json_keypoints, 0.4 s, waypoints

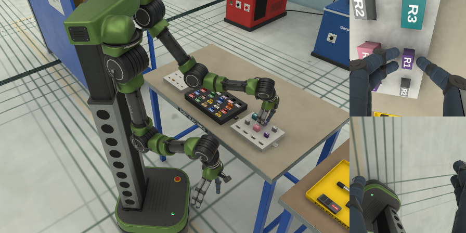R 379 -446 76, -14 -44 -89, -57 -70 43, 126, tips 0 -75 146, 12 74 147, -12 74 147. L 655 35 47, -8 -7 -99, 72 69 -11, 25, tips 0 22 146, 12 -20 147, -12 -21 147. Base. Camera 394 -1098 1080, -13 74 -66, 99 11 -7
{"right": {"points": [396.3, -393.8, 183.0, 420.4, -394.8, 44.6, 337.7, -497.2, 108.1], "thumb": [0.0, -74.9, 145.6], "index": [11.5, 73.7, 146.7], "middle": [-11.5, 73.7, 146.7]}, "left": {"points": [664.2, 44.3, 166.5, 671.4, 50.9, 44.7, 638.9, 19.8, 49.5], "thumb": [0.0, 21.6, 145.7], "index": [11.5, -20.4, 146.6], "middle": [-11.5, -20.9, 146.6]}, "base": [0.0, 0.0, 0.000]}

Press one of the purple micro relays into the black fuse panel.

{"right": {"points": [396.3, -394.0, 182.7, 420.5, -395.1, 44.4, 337.7, -497.4, 107.9], "index": [11.5, 73.6, 146.8], "middle": [-11.5, 73.6, 146.8]}, "left": {"points": [663.4, 44.2, 166.7, 666.8, 47.3, 45.5, 641.7, 23.2, 49.2], "thumb": [0.0, 15.6, 145.7], "index": [11.5, -15.4, 146.6], "middle": [-11.5, -15.9, 146.6]}, "base": [-0.6, 0.5, 0.000]}
